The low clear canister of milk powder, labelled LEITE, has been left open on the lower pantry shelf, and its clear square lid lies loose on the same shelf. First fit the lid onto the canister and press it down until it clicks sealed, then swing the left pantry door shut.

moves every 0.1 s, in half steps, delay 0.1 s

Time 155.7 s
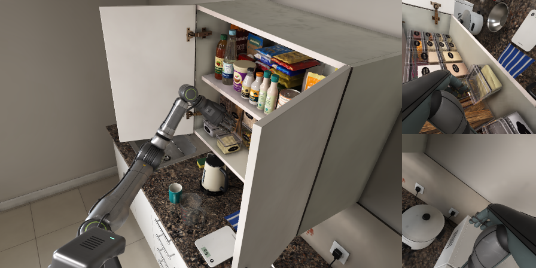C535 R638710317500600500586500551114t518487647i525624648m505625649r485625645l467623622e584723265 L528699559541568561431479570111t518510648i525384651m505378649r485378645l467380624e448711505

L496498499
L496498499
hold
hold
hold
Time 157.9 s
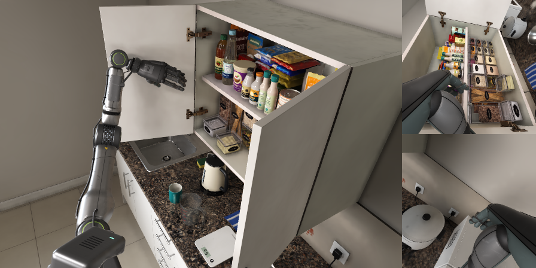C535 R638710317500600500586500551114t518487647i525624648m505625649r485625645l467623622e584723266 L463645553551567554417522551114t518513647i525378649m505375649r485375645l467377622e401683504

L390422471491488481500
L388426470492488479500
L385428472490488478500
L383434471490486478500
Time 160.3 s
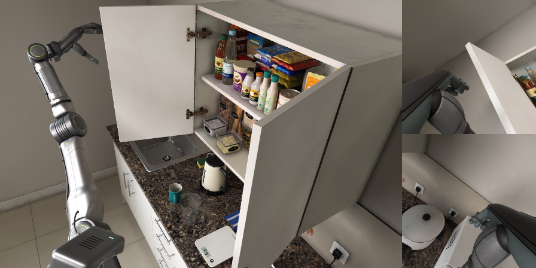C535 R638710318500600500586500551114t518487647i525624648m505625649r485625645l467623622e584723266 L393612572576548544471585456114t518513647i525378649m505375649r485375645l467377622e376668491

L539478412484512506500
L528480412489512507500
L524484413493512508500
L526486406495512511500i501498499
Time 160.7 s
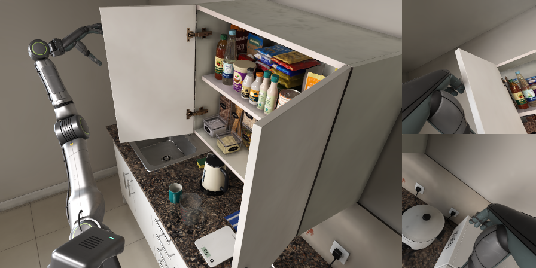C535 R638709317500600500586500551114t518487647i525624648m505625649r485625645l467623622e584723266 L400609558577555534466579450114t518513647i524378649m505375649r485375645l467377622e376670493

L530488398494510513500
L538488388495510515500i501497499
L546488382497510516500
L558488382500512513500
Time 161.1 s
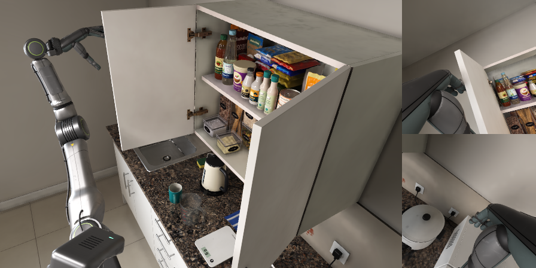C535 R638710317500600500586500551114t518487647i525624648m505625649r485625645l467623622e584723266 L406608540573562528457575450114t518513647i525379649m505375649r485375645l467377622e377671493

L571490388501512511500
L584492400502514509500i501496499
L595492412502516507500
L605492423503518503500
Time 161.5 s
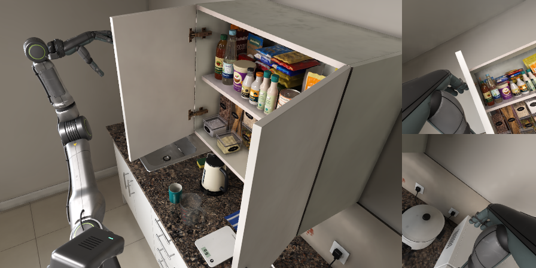C535 R638709317500600500586500551114t518487647i525624648m505625649r485625645l467623622e584723266 L418606521571566524449572453114t518513647i525376648m505375649r485375645l467377622e381671495

L611492431503520503500
L614494440503518503500
L618496448503516503500i500501500
L622498455503514503500
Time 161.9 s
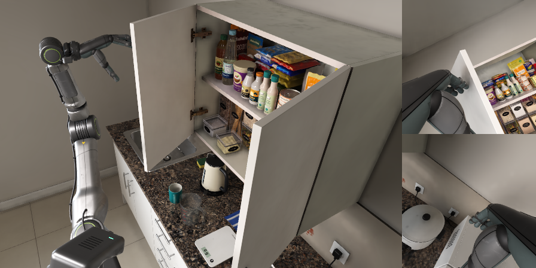C535 R638710317500600500586500551114t518487647i525624648m505625649r485625645l467623622e584723266 L438606509571568518442571460114t518513647i525374648m505375649r485375645l467377622e392671498

L624498462503510503500
L624496468503508503500
L625496473503504503500i500501501
L625494479
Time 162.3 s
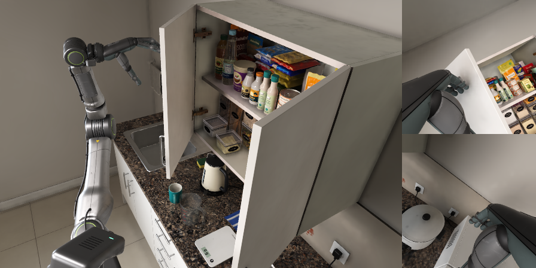C535 R638710317500600500586500551114t518487647i525624648m505625649r485625645l467623622e584723266 L461606503571569516439571465114t518513647i525376648m505375649r485375645l467377622e409669499

L627496486501498502500
L623496493502496501500
L617498500i500499500
L609500506502496499500
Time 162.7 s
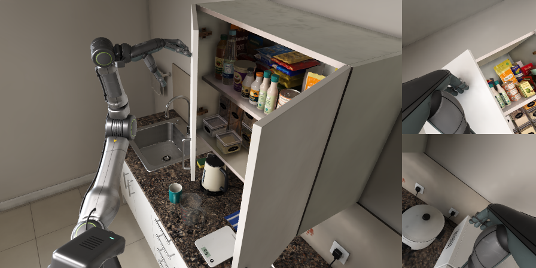C535 R638710317500600500586500551114t518487647i525624648m505625649r485625645l467623622e584723266 L484605501569570517438570465114t518513647i525377649m505375649r485375645l467377622e429668498

L599500511502494499500
L589502516501494498500
L580502520501494498500
L571500519501494498500
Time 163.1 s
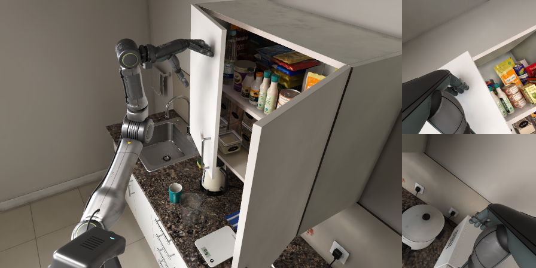C535 R638710317500600500586500551114t518487647i525624648m505625649r485625645l467623622e584723266 L502606503569570519439570464114t518513647i525377649m505375649r485375645l467377622e443669495

L563500521501494498500
L553498518
L543500517501496498500
L517498505
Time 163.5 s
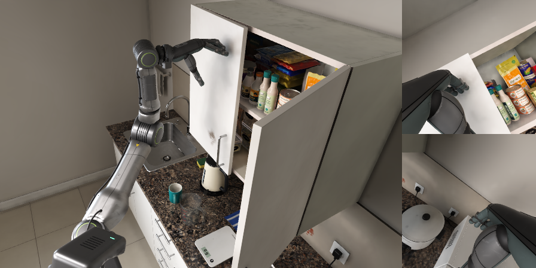C535 R638710317500600500586500551114t518487647i525624648m505625649r485625645l467623622e584723266 L514606507569569521440571462114t518513647i525377649m505375649r485375645l467377622e451670492

L486498490
L448502470
L418510454
L407516447
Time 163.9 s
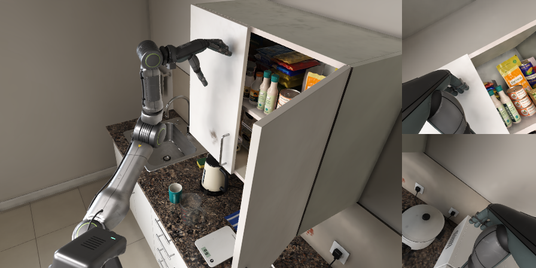C535 R639710317500600500586500551114t518487647i525624648m505625649r485625645l467623622e584723265 L512606505569569522441571461114t518513647i525377649m505375649r485375645l467377622e448671494

L412518451
L438516465
L468510480
L490504493
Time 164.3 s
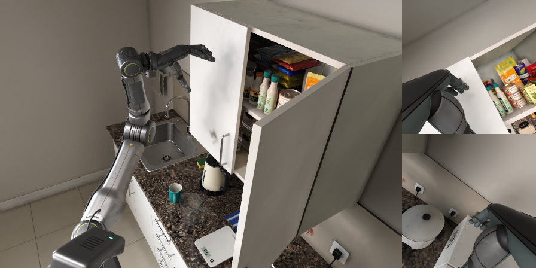C535 R638709317500600500586500551114t518487647i525624648m505625649r485625645l467623622e584723266 L498609497570568523442572461114t518513647i525377649m505375649r485375645l467377622e439672498

hold
hold
hold
hold
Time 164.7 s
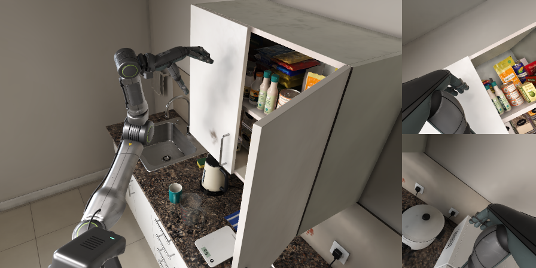C535 R639710317500600500586500551114t518487647i525624648m505625649r485625645l467623622e584723266 L498610497569569522441571461114t518513647i525377649m505375649r485375645l467377622e439672497

hold
L492498498
L492498498
hold
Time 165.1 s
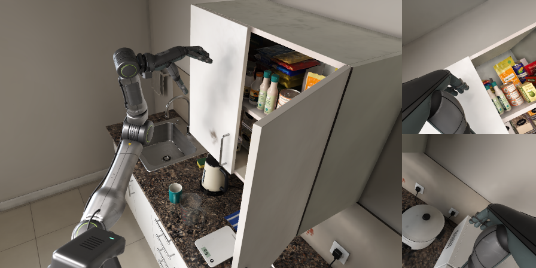C535 R638710317500600500586500551114t518487647i525624648m505625649r485625645l467623622e584723266 L497610497569569522441571461114t518513647i525377649m505375649r485375645l467377622e439672497

hold
hold
L496498499
hold
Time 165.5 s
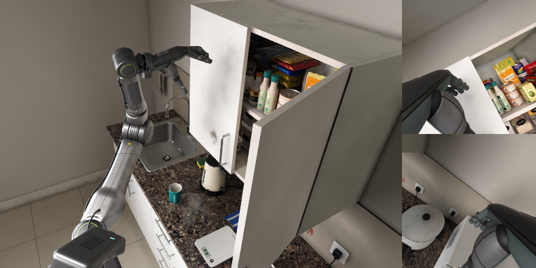C535 R638710317500600500586500551114t518487647i525624648m505625649r485625645l467623622e584723266 L497610496569569522441571461114t518513647i525377649m505375649r485375645l467377622e438672497

hold
hold
hold
hold
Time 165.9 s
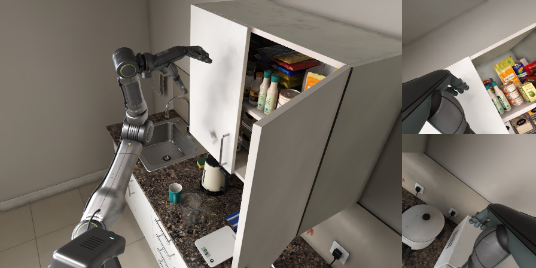C535 R638710317500600500586500551114t518487647i525624648m505625649r485625645l467623622e584723266 L497609497569569522441571461114t518513647i525377649m505375649r485375645l467377622e439672497

done
